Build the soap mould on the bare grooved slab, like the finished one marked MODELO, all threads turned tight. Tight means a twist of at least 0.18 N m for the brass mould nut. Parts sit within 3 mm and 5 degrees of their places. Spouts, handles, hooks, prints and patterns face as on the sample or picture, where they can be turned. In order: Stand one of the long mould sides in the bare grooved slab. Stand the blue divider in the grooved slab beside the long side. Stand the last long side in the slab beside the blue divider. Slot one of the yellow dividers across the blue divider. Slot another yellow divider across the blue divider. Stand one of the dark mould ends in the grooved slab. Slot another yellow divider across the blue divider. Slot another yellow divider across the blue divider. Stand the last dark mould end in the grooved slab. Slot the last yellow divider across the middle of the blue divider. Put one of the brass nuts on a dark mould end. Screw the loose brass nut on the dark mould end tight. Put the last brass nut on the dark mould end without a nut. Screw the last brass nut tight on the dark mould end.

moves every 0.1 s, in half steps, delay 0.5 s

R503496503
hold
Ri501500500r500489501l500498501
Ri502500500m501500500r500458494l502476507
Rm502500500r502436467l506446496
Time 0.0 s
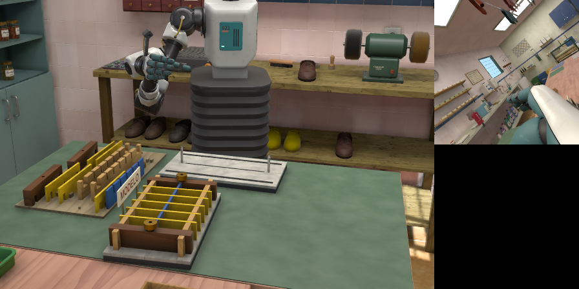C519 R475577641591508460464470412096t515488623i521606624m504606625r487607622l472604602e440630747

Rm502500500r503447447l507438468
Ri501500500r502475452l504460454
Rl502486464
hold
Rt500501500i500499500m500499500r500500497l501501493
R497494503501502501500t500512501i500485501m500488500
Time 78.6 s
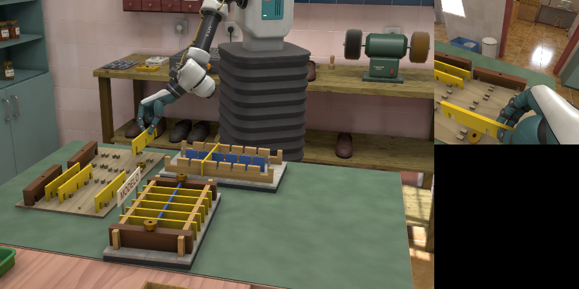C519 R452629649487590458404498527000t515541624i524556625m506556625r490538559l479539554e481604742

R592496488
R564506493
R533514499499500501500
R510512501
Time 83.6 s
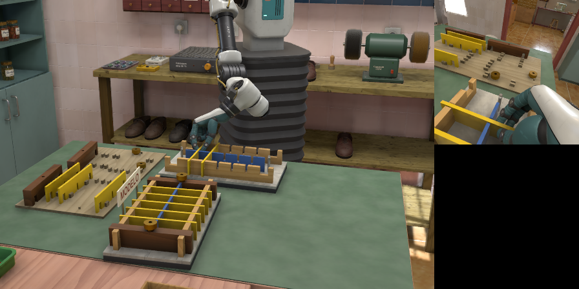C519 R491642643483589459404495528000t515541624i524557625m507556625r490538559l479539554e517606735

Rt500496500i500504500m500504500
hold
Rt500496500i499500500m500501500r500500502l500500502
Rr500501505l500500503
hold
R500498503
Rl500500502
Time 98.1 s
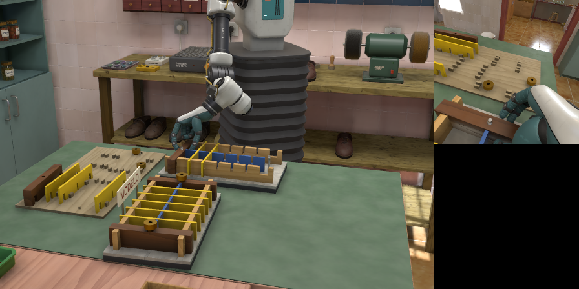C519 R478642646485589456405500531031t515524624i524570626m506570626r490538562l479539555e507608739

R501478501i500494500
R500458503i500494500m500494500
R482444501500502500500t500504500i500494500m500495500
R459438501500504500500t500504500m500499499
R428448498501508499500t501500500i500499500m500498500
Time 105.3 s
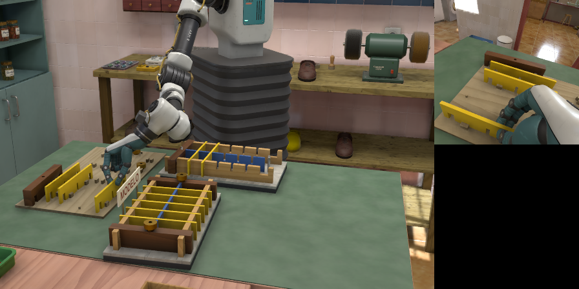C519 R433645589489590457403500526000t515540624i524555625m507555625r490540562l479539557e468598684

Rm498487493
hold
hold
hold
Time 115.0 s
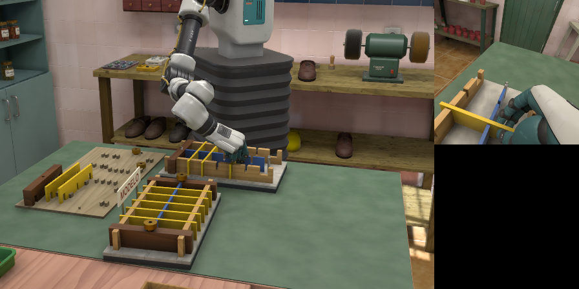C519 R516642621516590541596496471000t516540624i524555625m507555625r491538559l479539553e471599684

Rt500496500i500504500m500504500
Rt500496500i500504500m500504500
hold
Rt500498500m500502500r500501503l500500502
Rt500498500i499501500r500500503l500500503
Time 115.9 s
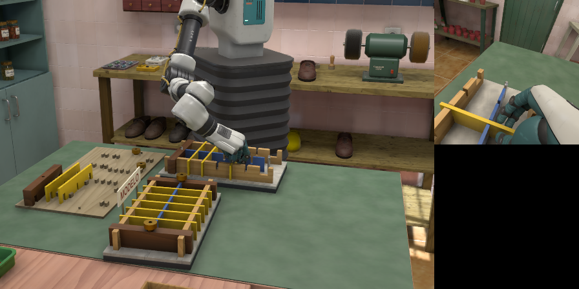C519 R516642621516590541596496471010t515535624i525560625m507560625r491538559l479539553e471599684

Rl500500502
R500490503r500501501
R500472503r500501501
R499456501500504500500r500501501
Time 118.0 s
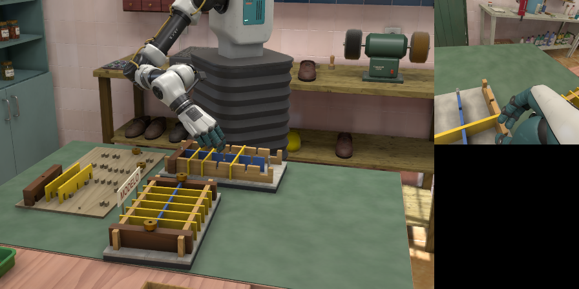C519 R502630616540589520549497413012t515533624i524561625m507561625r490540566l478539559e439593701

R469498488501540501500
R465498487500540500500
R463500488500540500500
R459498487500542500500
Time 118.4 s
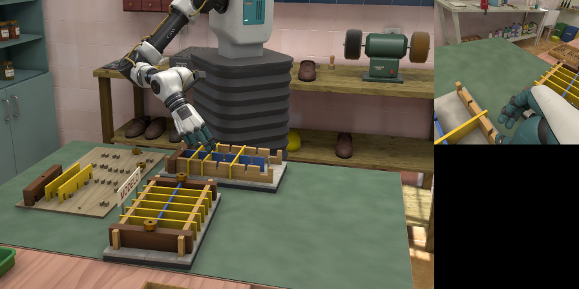C519 R496630613545589508522497402012t515533624i524561625m507561625r490540566l478539559e435592707

R459498487500542500500
R455498488501542501500
R453498490503540500500
R451498490501540499500
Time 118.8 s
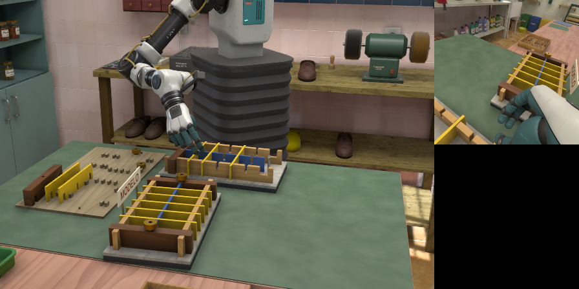C519 R489630610545589495493498400012t515533624i524561625m507561625r490540566l478539559e434592710

R446498488500540500500
R442498490500540500500
R441498491501542501500
R436498493501542501500
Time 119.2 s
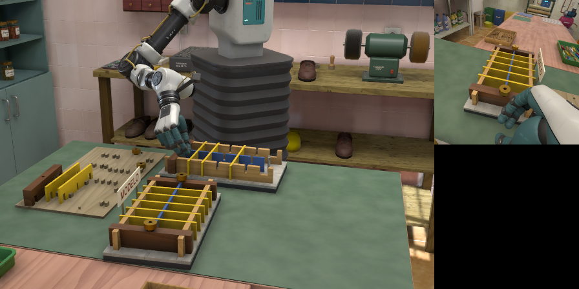C519 R479630607542589482464498407012t515533624i524561625m507561625r490540566l478539559e434593712

R435498494500540500500
R431498495500540500500
R426498497501540501500
R424498497501540501500
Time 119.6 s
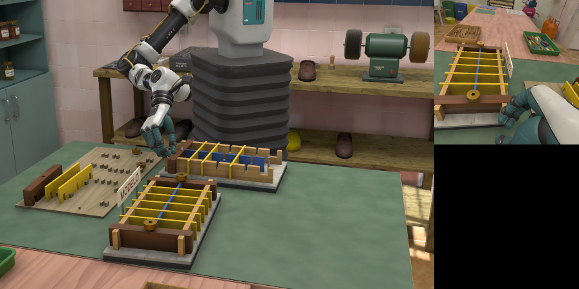C519 R468630604536589471439499421012t515533624i524561625m507561625r490540566l478539559e433592712

R419498498501542501500
R418496499500542500500
R418496502500540500500
R412498505501540501500
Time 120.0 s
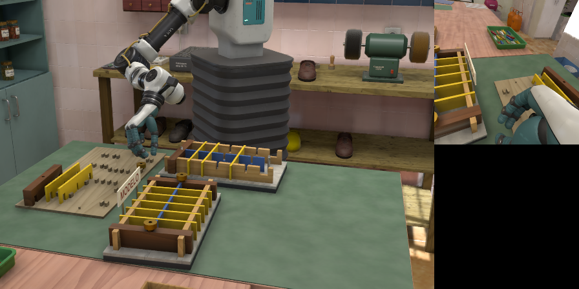C519 R453630603526589463418500443012t515533624i524561625m507561625r490540566l478539559e431589711

R411500506501540501500
R411500506501540501500
R411504506500540500500
R412512508500540500500
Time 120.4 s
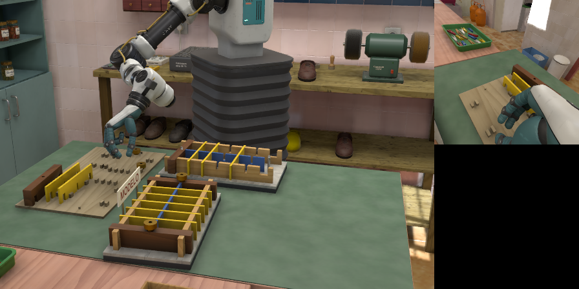C519 R435630602514589457405500469012t515533624i524561625m507561625r490540566l478539559e428585708

R422514507501534501500
R442514507501526501500
R466510505500516500500
R487504504500508500500
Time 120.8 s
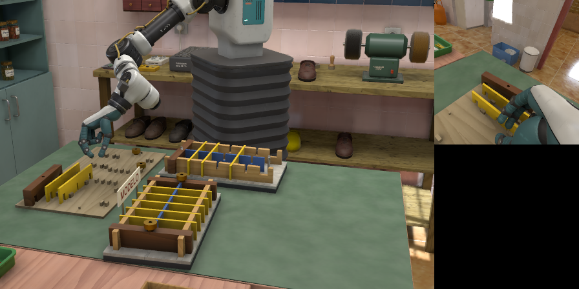C519 R416631603501590456400500498012t515533624i524561625m507561625r490540566l478539559e426581705

hold
hold
hold
R503508500
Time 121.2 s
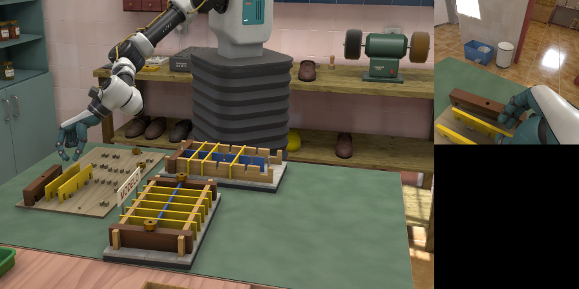C519 R399634605491590457402500522012t515533624i524561625m507561625r490540566l478539559e429582701

R503520500
R501526501499500501500
R501522501
R501516501
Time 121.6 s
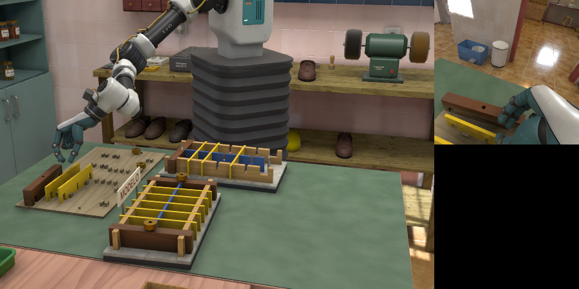C519 R397635605489590458403500525012t515533624i524561625m507561625r490540566l478539559e430583700

R501510501
R503508500
R504506501
R504506501
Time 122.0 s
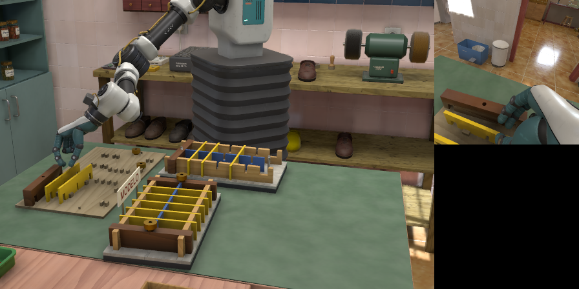C519 R397639605489590458403500525012t515533624i524561625m507561625r490540566l478539559e433586700

R503506503
R503506500
R503506500
R504504501
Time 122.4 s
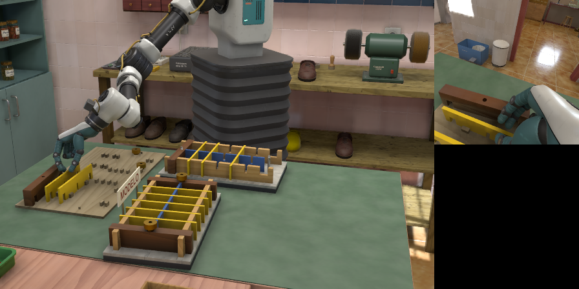C519 R397642605489590457403500525012t515533624i524561625m507561625r490540566l478539559e435588699

hold
R501496501
hold
Rt500504501i500496501m500495500
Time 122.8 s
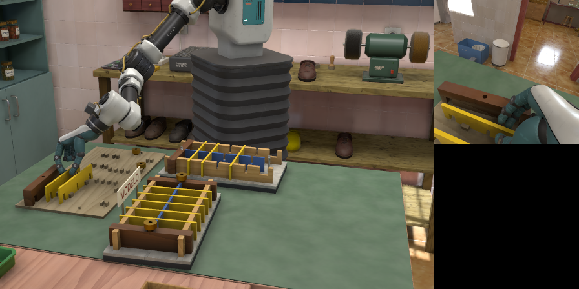C519 R397645605489590457403500525012t515533624i524561625m507561625r490540566l478539559e437589699

hold
Rt500504500i500495500m500494500
Rt500506500i500493500m500494500
Rt500506500i500493500m499499500
Rt501510497i499496498m499496497r500500499
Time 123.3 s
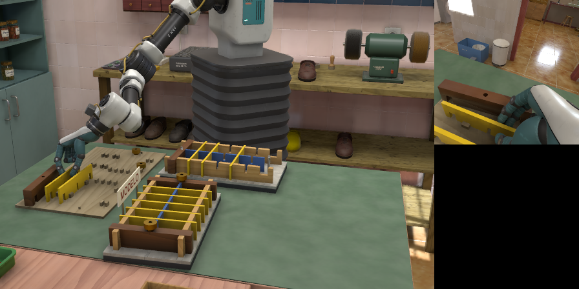C519 R397645605489590457403500525012t515533624i524561625m507561625r490540566l478539559e438590699

Rt502519491i498492495m499491494r500500497l501501498
Rt503527487i497489494m499487493
Rt503525488i497488494m499488494r500500497l501501497
Ri497487495r500498496
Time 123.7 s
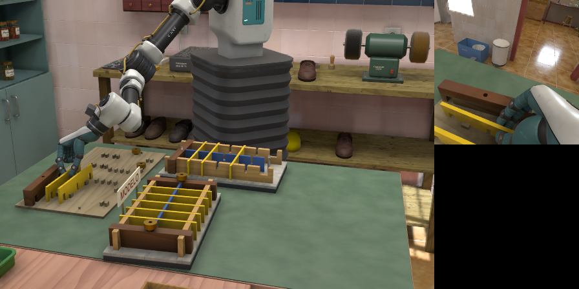C519 R397645605489590457403500525003t515537625i524555627m507555626r490540566l478539559e438590699

Rm499488494
Rr500498497
hold
hold
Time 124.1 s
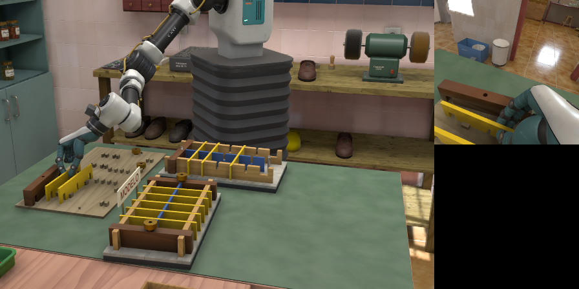C519 R397645605489590457403500525000t515539624i524555625m507555625r490540563l479540557e438590699

hold
hold
hold
hold
hold
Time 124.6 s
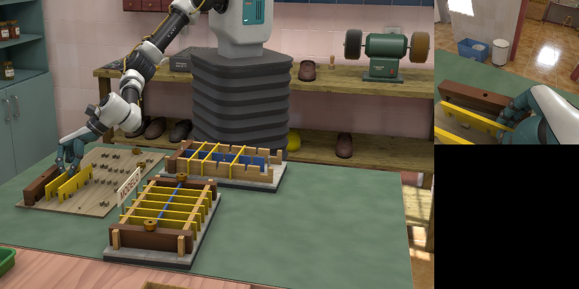C519 R397645605489590457403500525000t516539624i524555626m507555625r490538559l479540555e438590699

R503476503
R504452501
R507422499500498500500
R514404497
R535394490500492500500
R557402486500488500500
R575416479501484501500
R589432474503480500500
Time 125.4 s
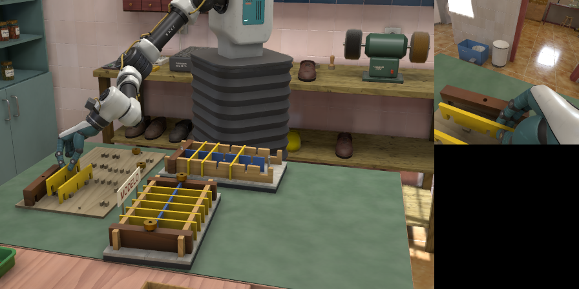C519 R398640605489590457403500525000t516540624i524554626m507555625r490538559l479540555e435588700

R601452471501476499500
R606470471500476500500
R610482472500474500500
R612486471500474500500
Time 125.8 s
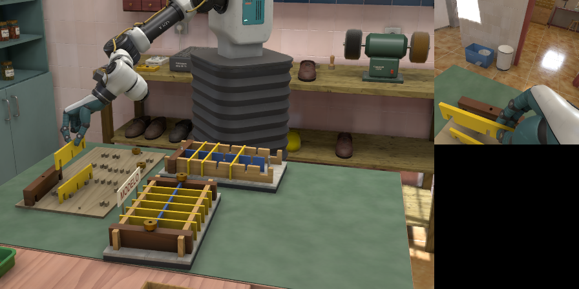C519 R406620602491590456402500519000t516540624i524555626m507555625r490538559l479540555e426576699

R612488474500472500500
R613490475500470500500
R612490480500470500500
R612490482499468499500
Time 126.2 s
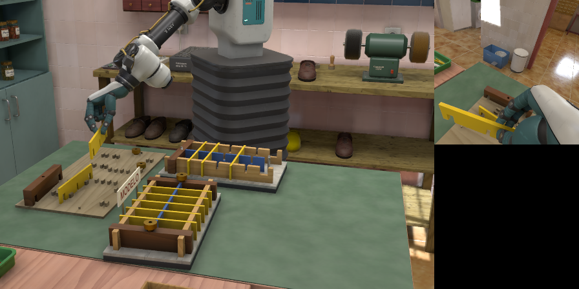C519 R427611596498590457400500503000t516540624i524555626m507555625r490538559l479540555e434584695

R613490487499466499500
R613490489500464500500
R610488492500462500500
R605488498500462500500
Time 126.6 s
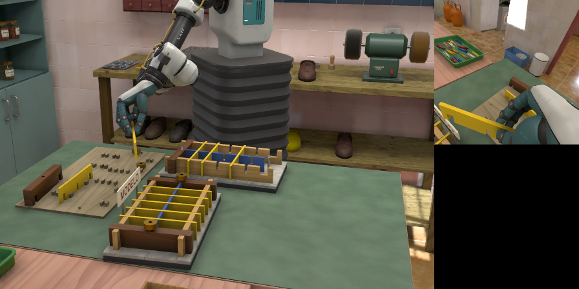C519 R450609590507590458402500482000t516540624i524555626m507555625r490538559l479540555e453595689

R599490501499460499500
R592490505499460499500
R581490510500460500500
R575490513501460499500
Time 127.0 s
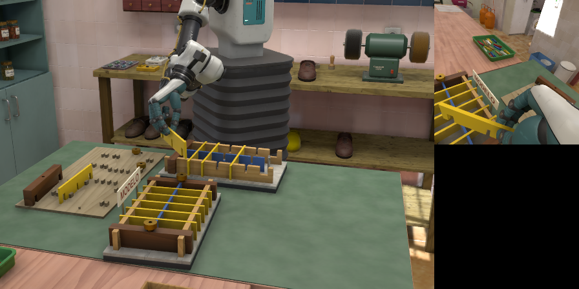C519 R474608586517590461409500459000t516540624i524555626m507555625r490538559l479540555e471601686

R569490516501460499500
R562492517500460500500
R555492519499460499500
R547492522501460499500
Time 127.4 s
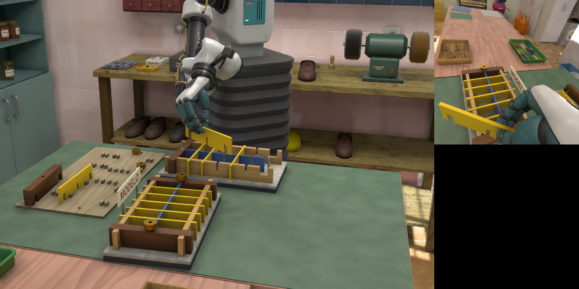C519 R495607586528590468424500434000t516540624i524555626m507555625r490538559l479540555e483603687

R541492524501460499500
R535492524500460500500
R531492526500460500500
R528492526500460500500
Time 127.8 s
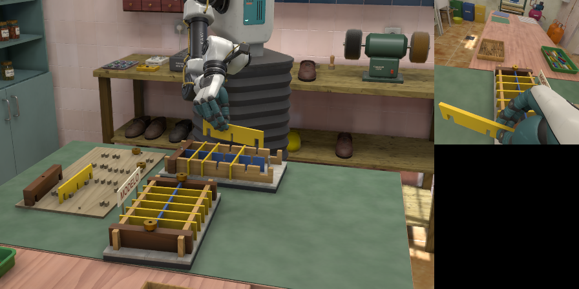C519 R509606589536591478446500416000t516540624i524555626m507555625r490538559l479540555e488604688

R524494527501460499500
R520492526501460499500
R515492527501460499500
R513492527500460500500
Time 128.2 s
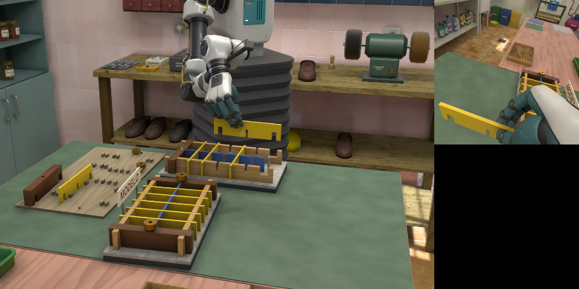C519 R517605594541591489473501404000t516540624i524555626m507555625r490538559l479540555e487605689

R510492527500460500500
R508492526501462499500
R507494524501460499500
R506494523500460500500
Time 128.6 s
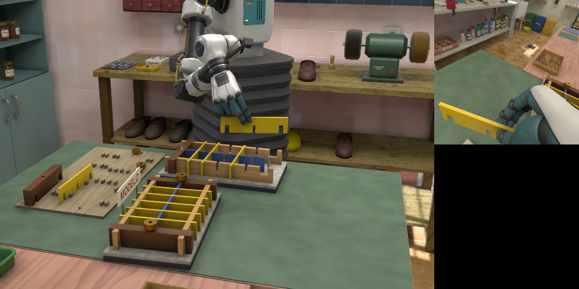C519 R522604599542591502502502400000t516540624i524555626m507555625r490538559l479540555e482604688

R504494524500460500500
R504496524501460499500
R503502523501460499500
R501506521500462500500
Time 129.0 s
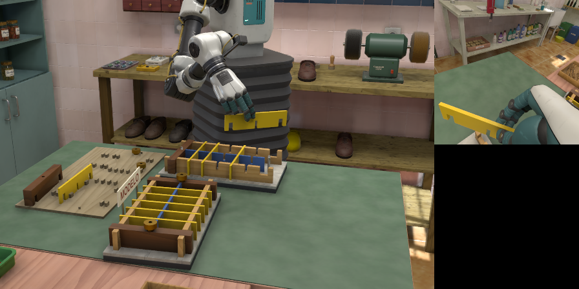C519 R524603605540590515530502405000t516540624i524555626m507555625r490538559l479540555e474602686

R504508521500462500500
R506512520500460500500
R507518518501460499500
R508522517501460499500
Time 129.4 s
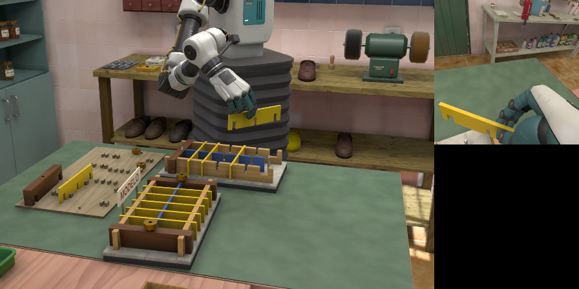C519 R524603610534590526557502418000t516540624i524555626m507555625r490538559l479540555e469598683

R510530516500460500500
R511540514500462500500
R511560514500464500500
R511574511500470500500
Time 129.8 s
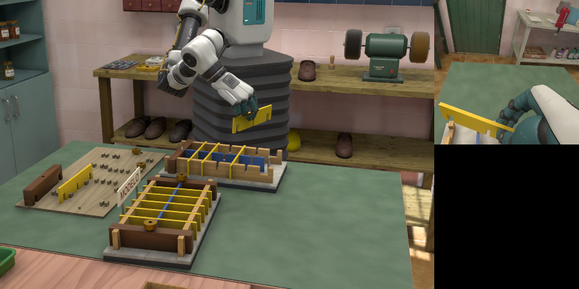C519 R524606614525590535578502437000t516540624i524555626m507555625r490538559l479540555e469596680

R508566509499480501500
R504546504499492501500
R500522503
hold
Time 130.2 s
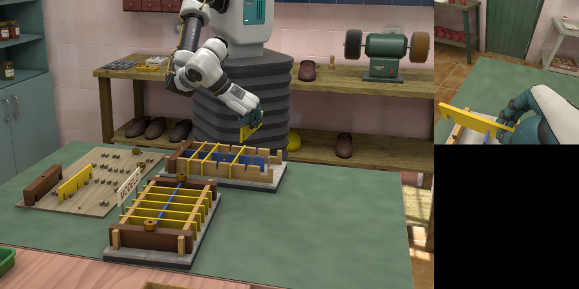C519 R526614617515590541592502461000t516540624i524555626m507555625r490538559l479540555e475595678

hold
hold
hold
R500500503497502491500
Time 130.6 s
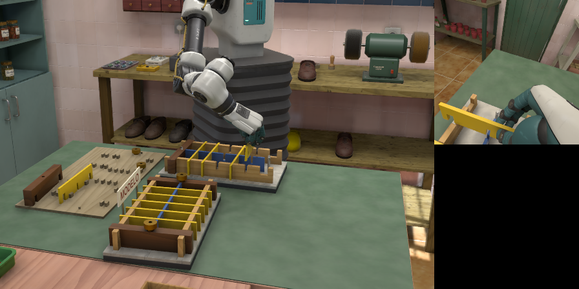C519 R527627618510590543596503473000t516540624i524555626m507555625r490538559l479540555e482597678

R499502504496506482500
R496504504497506483500
R499504504497504489500
R503504503
R503508503
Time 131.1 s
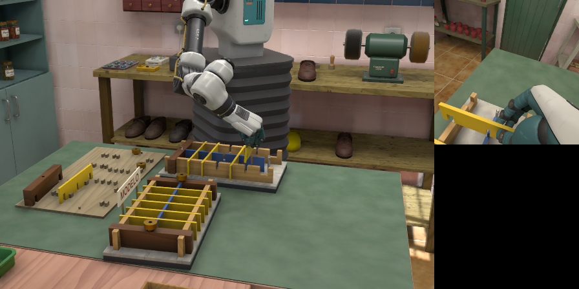C519 R527628618510590542596503472000t516540624i524555626m507555625r490538559l479540555e482597678

R503508503
R500510503
R500508503
R500508503
